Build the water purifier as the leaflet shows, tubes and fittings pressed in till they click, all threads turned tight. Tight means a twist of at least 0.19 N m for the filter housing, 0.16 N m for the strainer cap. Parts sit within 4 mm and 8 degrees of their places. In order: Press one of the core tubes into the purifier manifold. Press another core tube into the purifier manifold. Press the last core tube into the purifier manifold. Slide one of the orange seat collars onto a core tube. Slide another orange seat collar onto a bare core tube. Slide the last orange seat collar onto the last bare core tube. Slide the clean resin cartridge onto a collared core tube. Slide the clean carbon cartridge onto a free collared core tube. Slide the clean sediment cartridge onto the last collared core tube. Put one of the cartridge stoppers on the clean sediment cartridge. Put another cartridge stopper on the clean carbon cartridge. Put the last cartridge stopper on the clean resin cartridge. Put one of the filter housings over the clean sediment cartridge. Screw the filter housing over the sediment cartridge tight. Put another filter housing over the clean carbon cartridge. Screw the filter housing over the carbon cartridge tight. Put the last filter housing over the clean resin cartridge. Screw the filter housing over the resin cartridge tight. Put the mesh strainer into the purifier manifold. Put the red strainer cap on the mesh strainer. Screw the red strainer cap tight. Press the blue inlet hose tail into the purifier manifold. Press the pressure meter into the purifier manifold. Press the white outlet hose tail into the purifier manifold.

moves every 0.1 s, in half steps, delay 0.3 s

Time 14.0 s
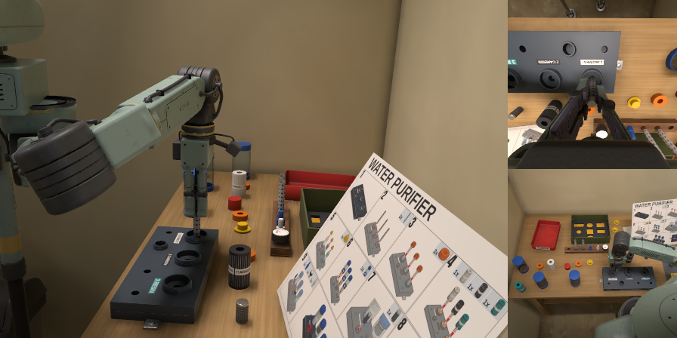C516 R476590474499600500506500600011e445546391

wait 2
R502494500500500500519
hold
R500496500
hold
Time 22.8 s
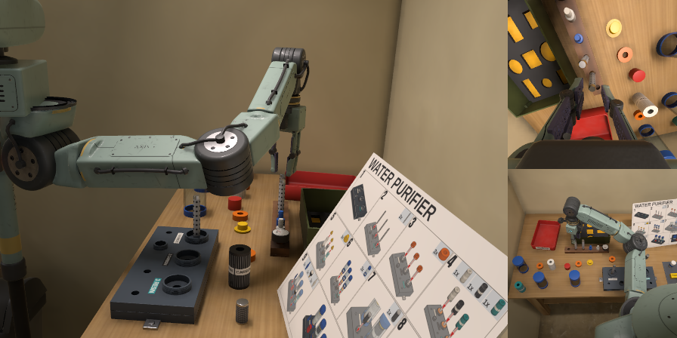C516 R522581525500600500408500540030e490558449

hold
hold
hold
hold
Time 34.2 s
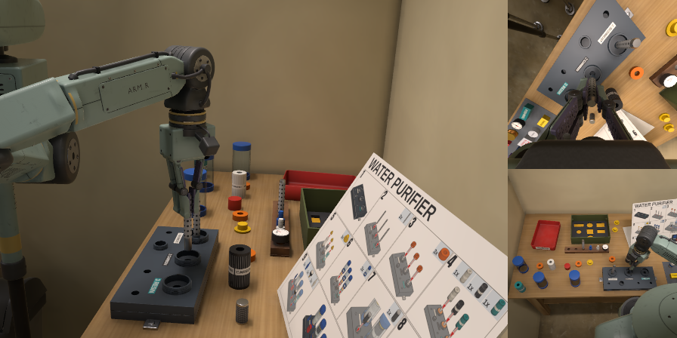C516 R474580450500600500580500559011e416538384

hold
R500512500
R500524500
R500528500500500502500
R500524500
R500522500
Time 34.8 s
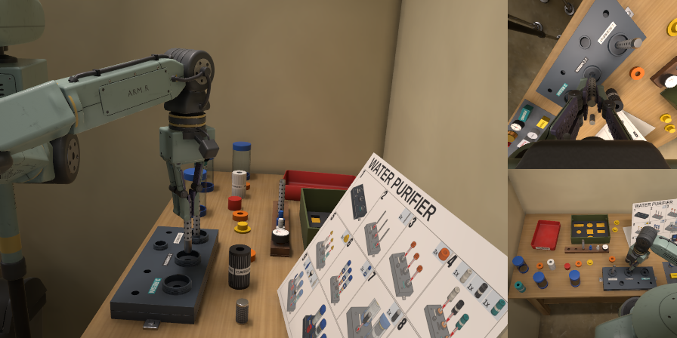C516 R474581450500600500580500559011e416538384

R500520500e500506500
R500520500e498502500
R500520500
R500518500
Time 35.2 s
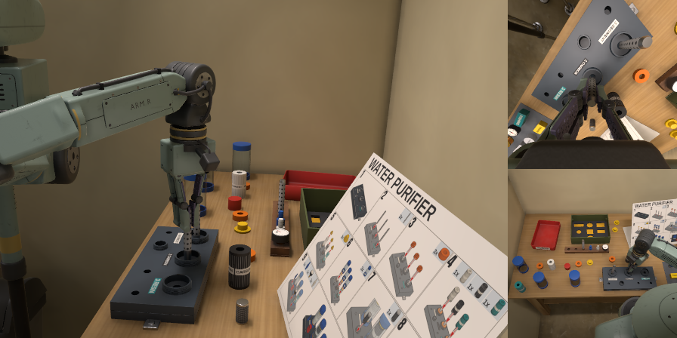C516 R474587450499600501580501559011e416541383

R500518500
hold
hold
hold
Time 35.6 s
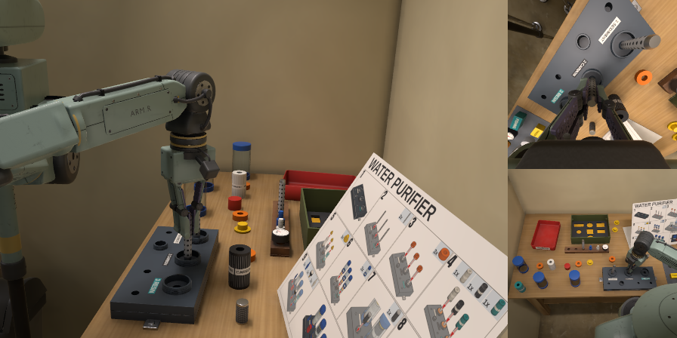C516 R474589451499600501580500559011e416542383

R500510500
R500504500
R500500500
R500494498
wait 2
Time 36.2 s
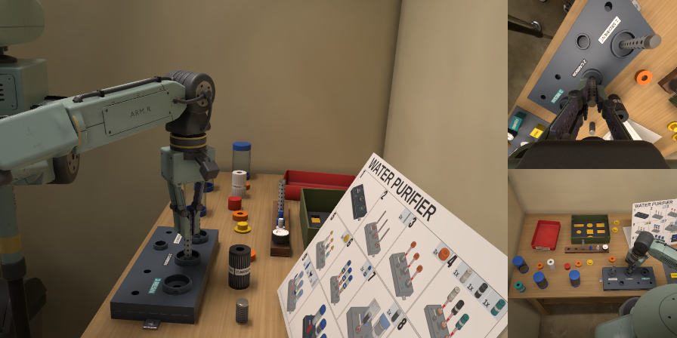C516 R474590451499600501580500559011e416543383

hold
R500494500498500500519
hold
hold
hold
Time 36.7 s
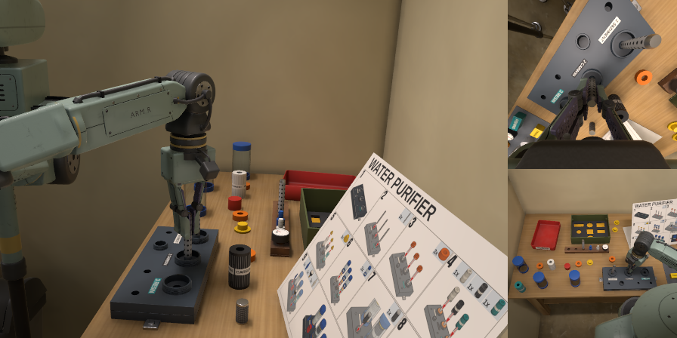C516 R474590451499600501580500559011e416543382

hold
hold
hold
hold
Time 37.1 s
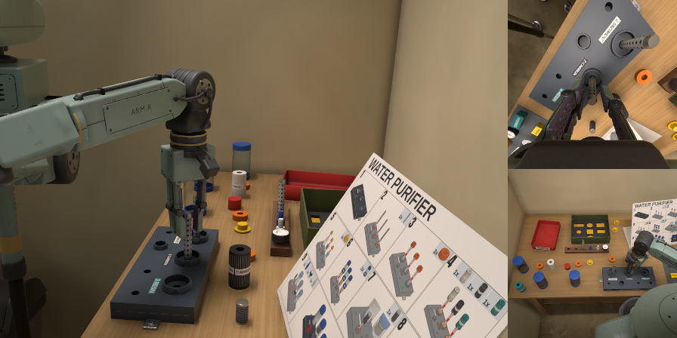C516 R474589450499600500580501559030e417542383

R500480500
R500456502e499476506
R508428511e509456514
R517416523e527446523
R536428546e558446533
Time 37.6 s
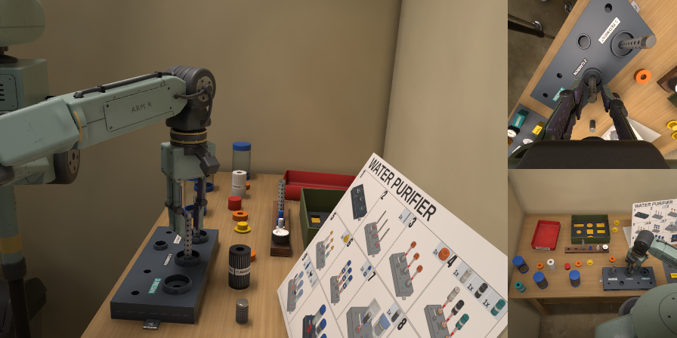C516 R474586450499600500580501559030e417542383

R551454569500502500500e580448543
R562482583500504500500e592454551
R565498589500504500500e606480552
R567506588502504500500e611504553
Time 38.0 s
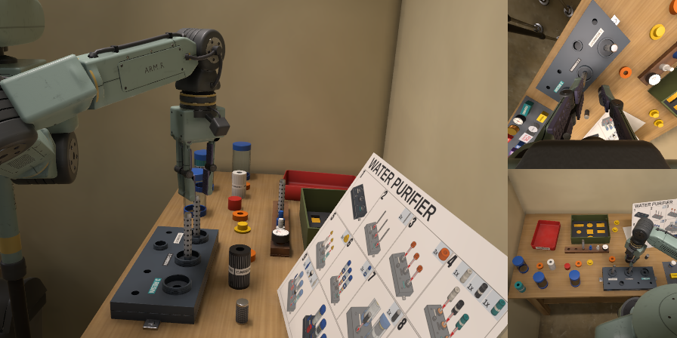C516 R479571457499600500580501559030e422532387

R567508590502504500500
R567508588500504498500
R565508591e596514570
R567508588502504498500e590522573
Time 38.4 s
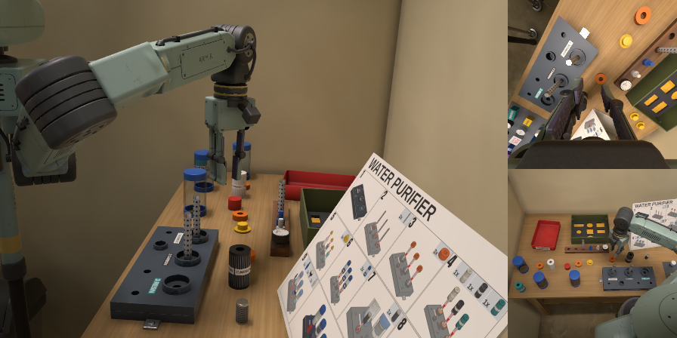C516 R494571477498600500582501557030e449526401

R567510590502504498500e579514580
R565510587e561498579
R562510585502504498500
R555514570502504498500
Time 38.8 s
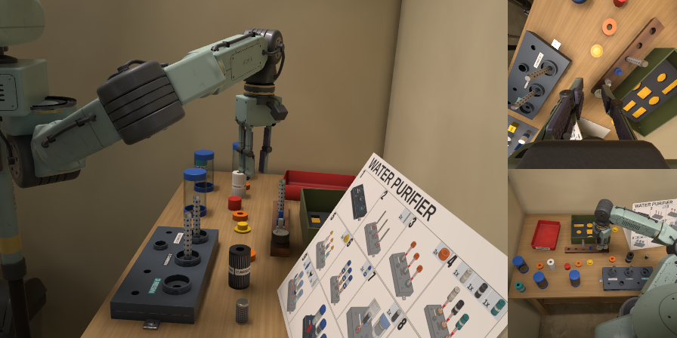C516 R508572495498600500584501555030e467528417

R544516554
R528516535
R517516523
R508514511500502498500
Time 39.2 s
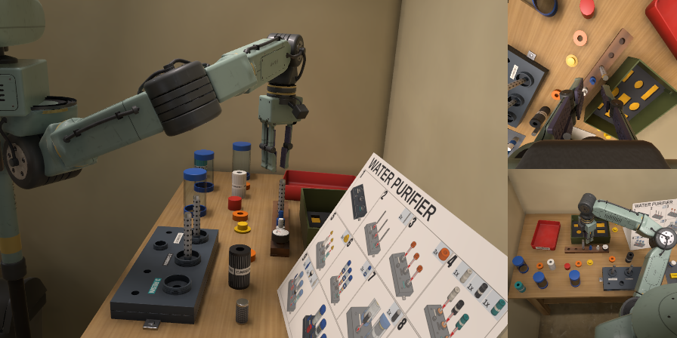C516 R518574509499600500585501553030e475528429

R505510505
hold
hold
hold
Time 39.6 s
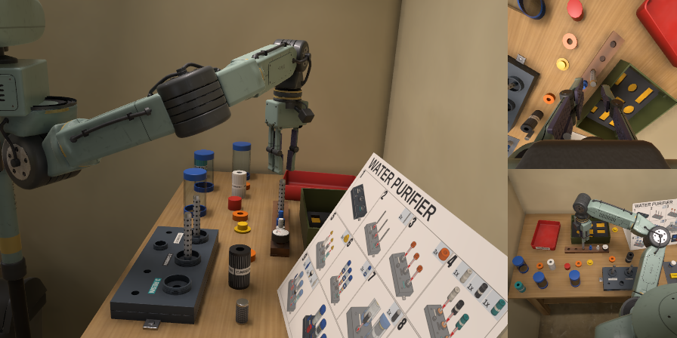C516 R521577513500600500585500552030e479530435

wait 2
R498516500e499502496
R498532500e501508494
R500544500e503514493
R502548500
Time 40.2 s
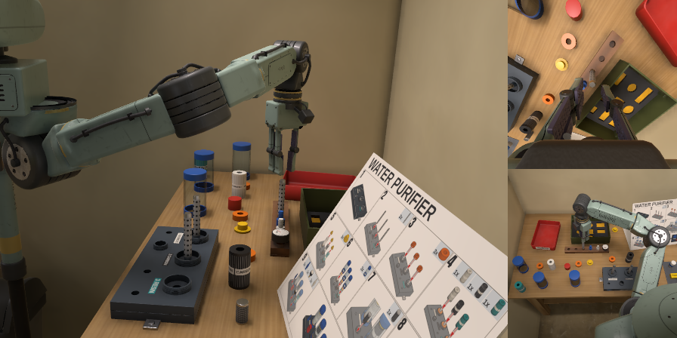C516 R521577514500600500585500552030e479531435

R500544500
R500540500
R500530500
R500520500
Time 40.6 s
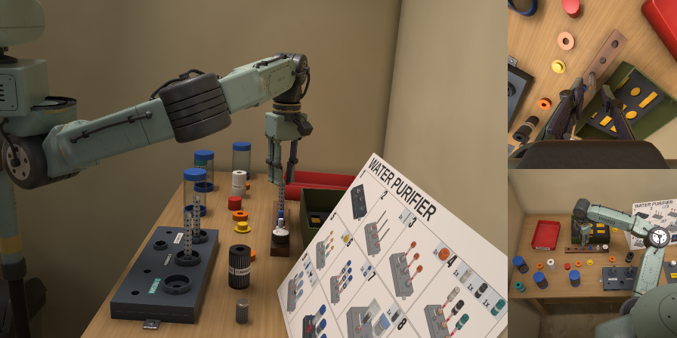C516 R521585514500600500585500552030e480533434

R500510500
hold
hold
R500500500500500500476
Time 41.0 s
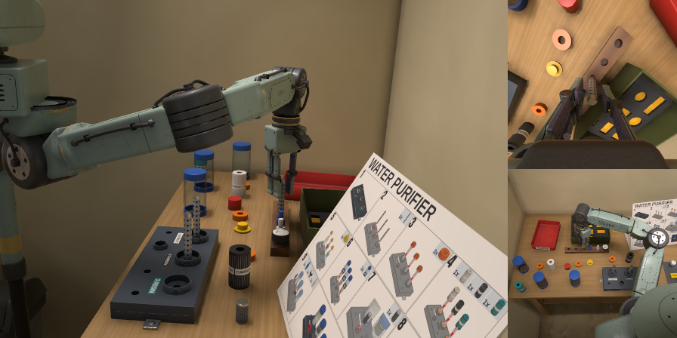C516 R521592514500600500585500552030e481537433

hold
hold
hold
hold
hold
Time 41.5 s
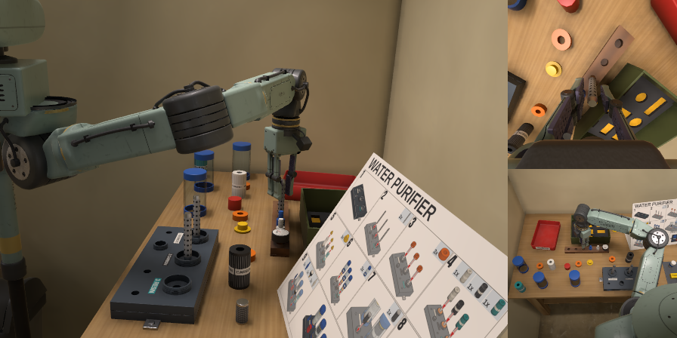C516 R521592514500600500585500552021e481537433

hold
hold
hold
hold
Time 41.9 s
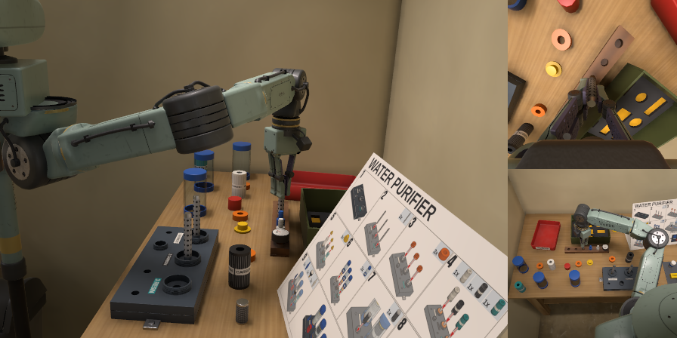C516 R521592514500600500585500552011e481537433

R500478500e494484499
R498454498e490472502
R494428489e485466497
R487414474e476464484
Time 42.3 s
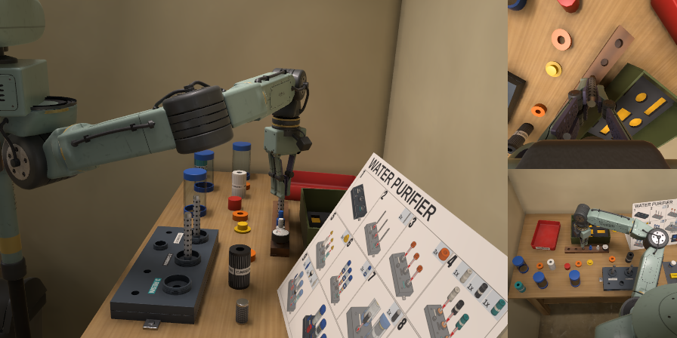C516 R521592514500600500585500552011e480536433

R473424448e463466459
R459448427500502500500e452478436
R449474410e444492417
R448492404500504502500e440504414
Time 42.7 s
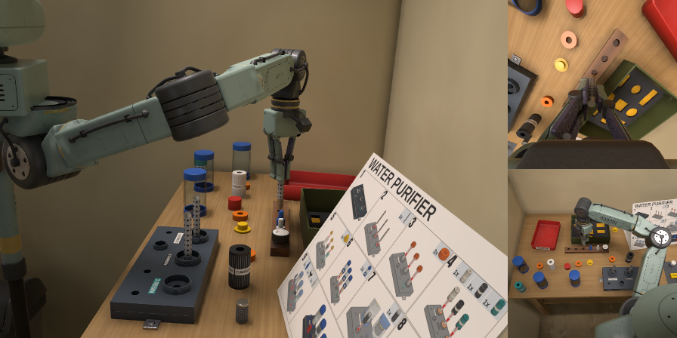C516 R519577510500600500585499552011e475529430

R445500401e431506414
R445502399498504502500e426512417
R445502401e425514423
R446502403498502502500e422520428
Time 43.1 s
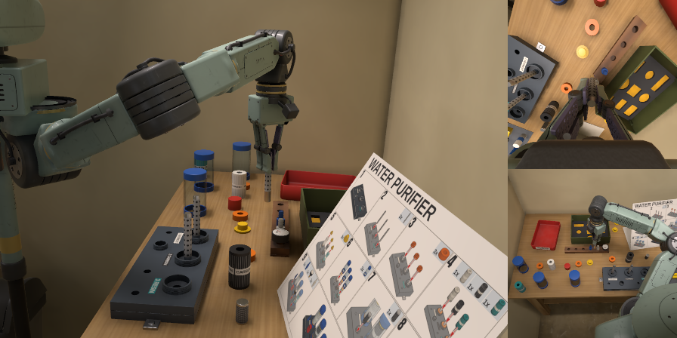C516 R509572492501600501586499550011e462528412

R445502401500502502500e414524430
R445502401500504502500e412528436
R445502399e406528441
R445502401498502502500e394512452
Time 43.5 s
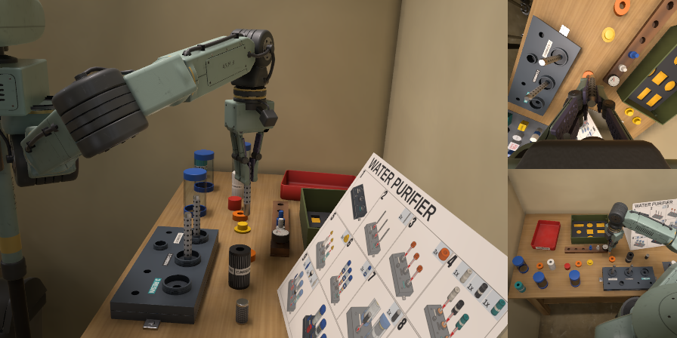C516 R499572474501600500587499549011e450531400

R446502403498502502500e384498462
R444502403498504500500e384502471
R446504403e377498478
R449510408e389506486
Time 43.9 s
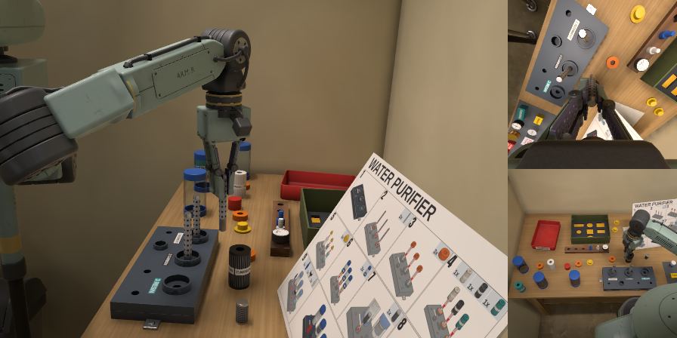C516 R487572452500600501588499547011e424535387

R459518427500502502500e411508494
R468526445e427498503
R483528467e452492506
R492524483
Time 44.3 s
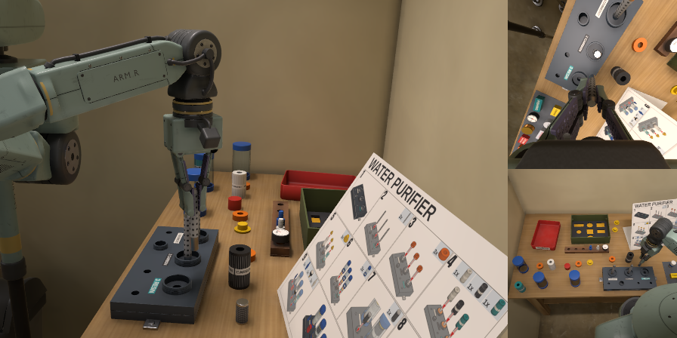C516 R477573435501600500589499546011e406536383

R497518495
R500512498
hold
hold
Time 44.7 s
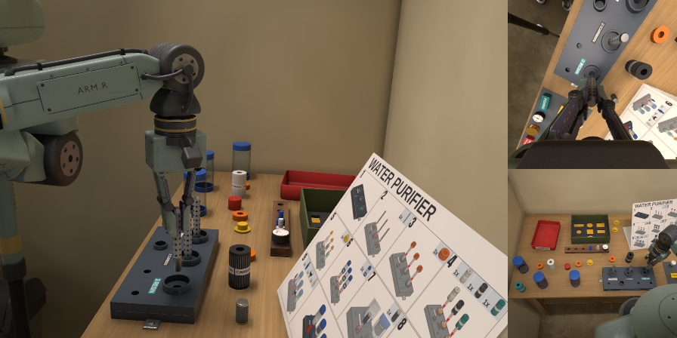C516 R473578427500600500589500545011e395536384

hold
hold
hold
R500512500
R500524500
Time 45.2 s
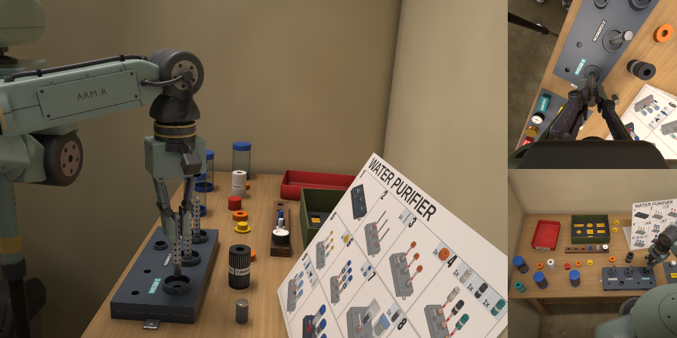C516 R473580427500600500589500545011e395537383

R500530500
R500526500498500502500
R500522500e502502498
R500522500e498502498
R500520500
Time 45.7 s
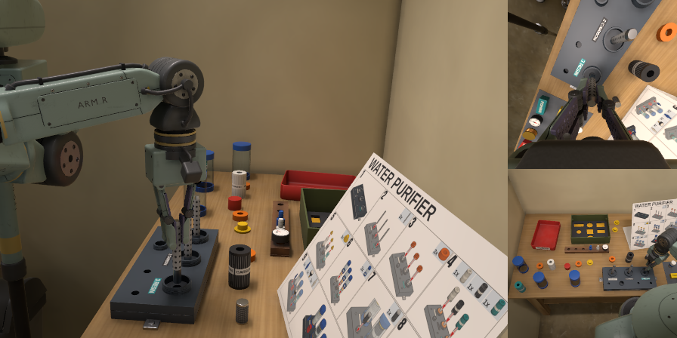C516 R473584427500600501589500545011e395540383

R500520500
R500518500
R498518500
R500518500
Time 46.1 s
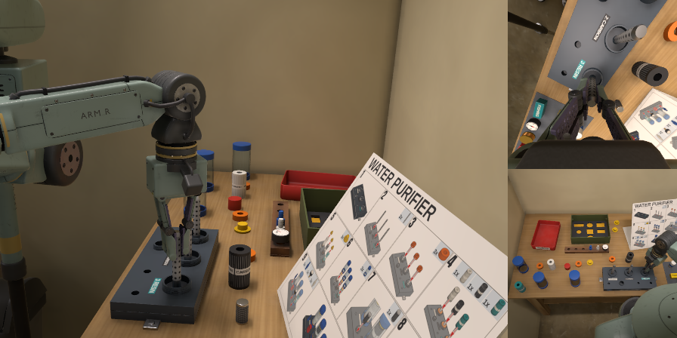C516 R473589427499600500589501545011e396541382

hold
hold
R500512500
R500506500
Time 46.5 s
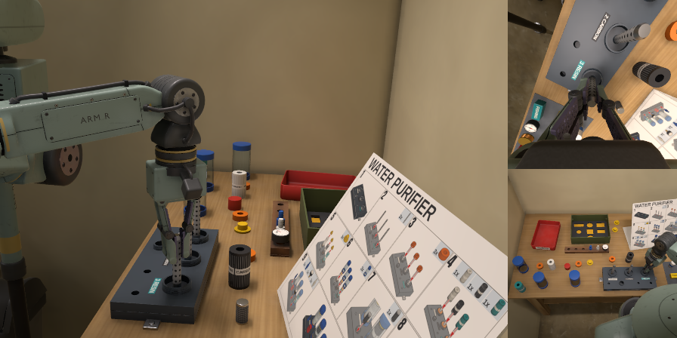C516 R473590427500600500589501545011e396542382

R500500500
R500494500502500500500
hold
hold
R500494500500500500500
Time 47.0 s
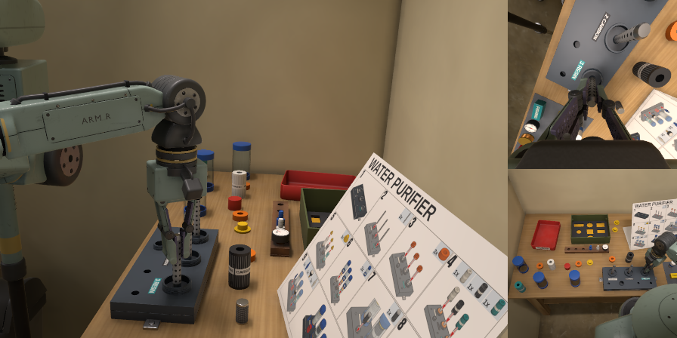C516 R473590427499600500589501545011e396542382

hold
hold
R500494500500500500519
hold
hold
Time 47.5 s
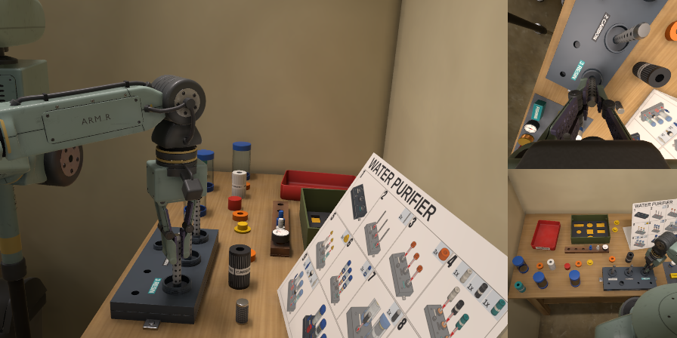C516 R473590427499600500589501545011e396542382

hold
hold
hold
hold
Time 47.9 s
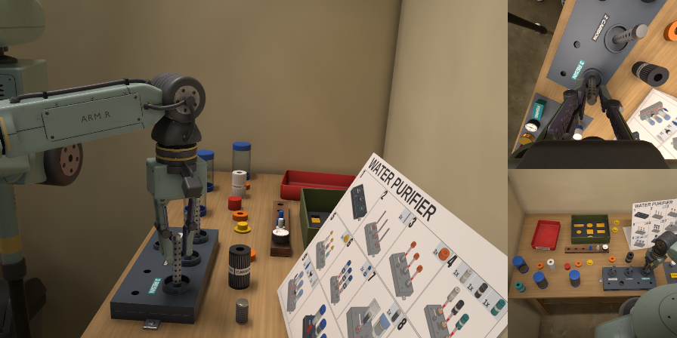C516 R473589427499600500589501545026e396542382

hold
R498478500e497484505
R500450500e500470508
R504420507500502500500e509456513
R513408522500506500526e524446518
R527422552500514500500e551442520
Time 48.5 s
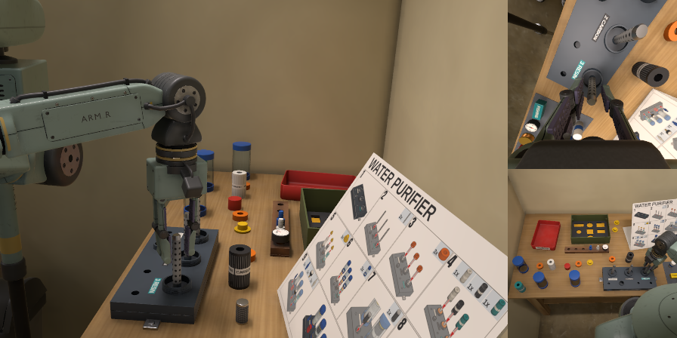C516 R473588427499600500589501545030e396541382

R539454580500520500500e585464515
R548492596500524500500e603478516
R551518600500526500500e613496516
R549530602500526500500e613498522
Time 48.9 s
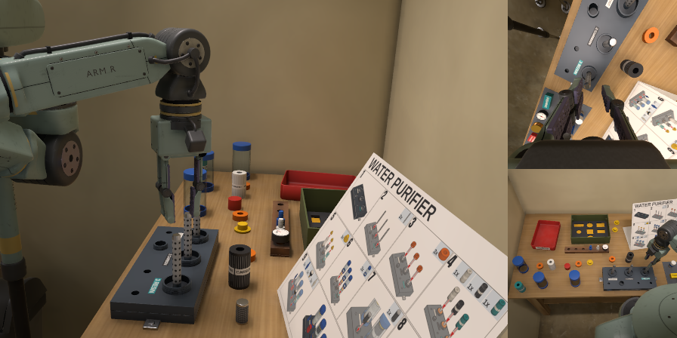C516 R475571432500600500591500541035e400530386

R548534605502526500500e616510527
R543536603502528500500e609510535
R540538606502528498500e610518541
R532538606500528498500e602508551
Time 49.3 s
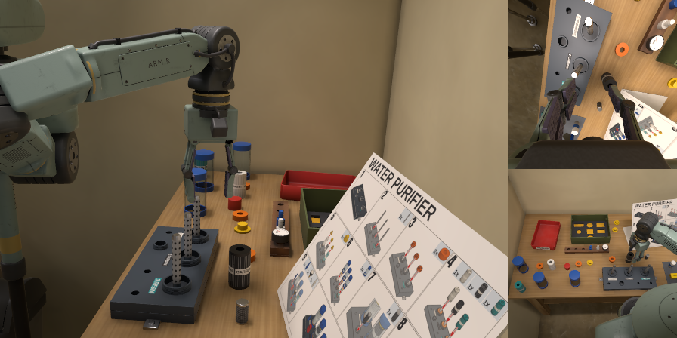C516 R485572452499600499597501524056e423528389

R526538607502528498500e597512556
R520536610502528498500e594516562
R516538609502528498500e587514568
R509540613500530500500e591524577
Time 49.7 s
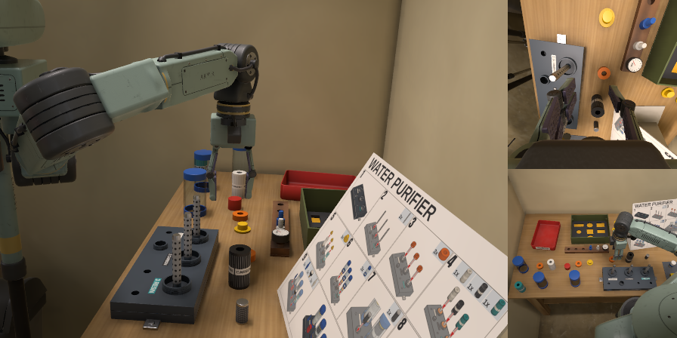C516 R494580476499600499600501502056e451530401

R502540612500530500500e581520579
R500542608502530498500e567510580
R498544602502528498500e555500581
R499546586502522498500e545506570
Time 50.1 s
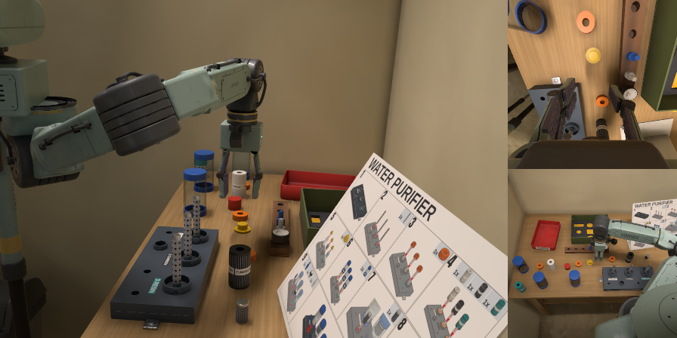C516 R497588499499600499598501481056e469534417

R498546562502516500500e531510551
R499540537502510500500
R500532518502506500500
R501520506
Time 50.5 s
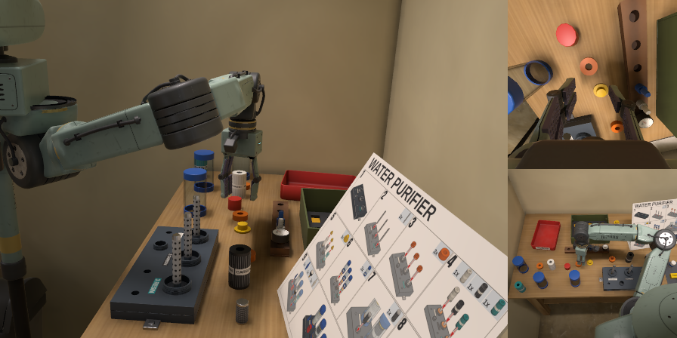C516 R497597518500600499593500464056e479535431

R500512502
R500506500
hold
hold
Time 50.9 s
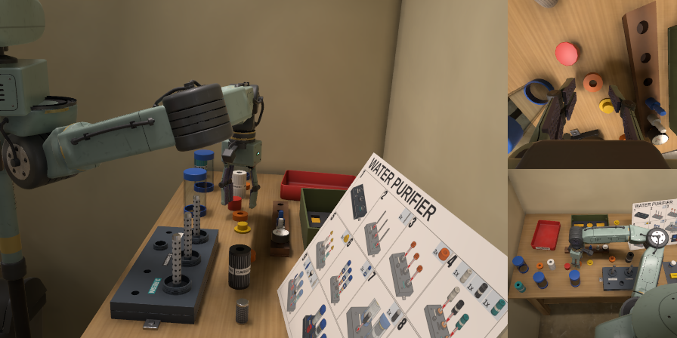C516 R497603522500600500592500460056e481536433

hold
hold
R502514500
R502528502
R502532502
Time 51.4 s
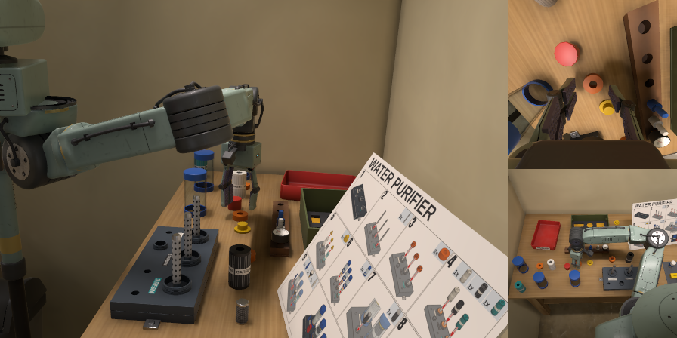C516 R496604522500600500592500460056e481537433

R500524500
hold
hold
hold
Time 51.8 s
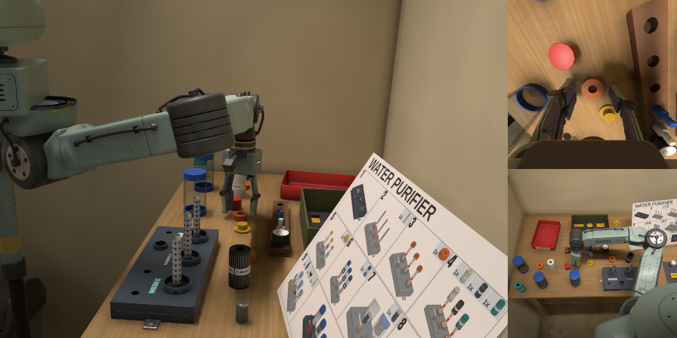C516 R497609522500600500592500460056e482539433

R500500500500500500460
R500500500500500500460
R500500500500500500460
R500500500500500500460
R500500500500500500460
